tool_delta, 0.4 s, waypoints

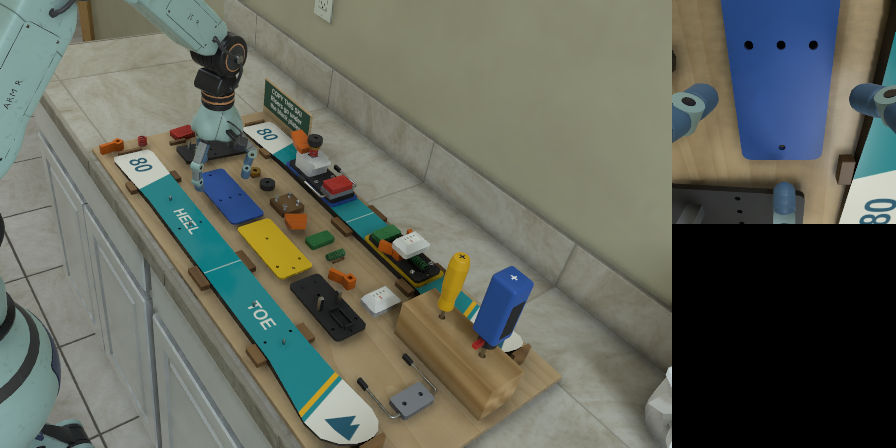R -145 698 1009, -1 100 0, -99 -1 -11, 95, tips 0 -56 147, 48 28 147, -48 28 147. Base. Camera 750, 8 62 78, 99 -13 0

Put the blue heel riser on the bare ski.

R499498523501500500501t500500500i501500500m500500499 B500500500
